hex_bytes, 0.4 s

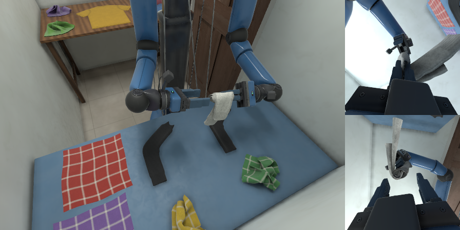R 112 437 414, 96 15 24, -28 35 89, 65. L 197 447 432, -96 -14 -24, 11 61 -79, 9. Base. Camera 1444, 2 79 61, 100 -2 0

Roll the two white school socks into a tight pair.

81E8027F78097F5B9D3848158157FB8017FE944F30800800800
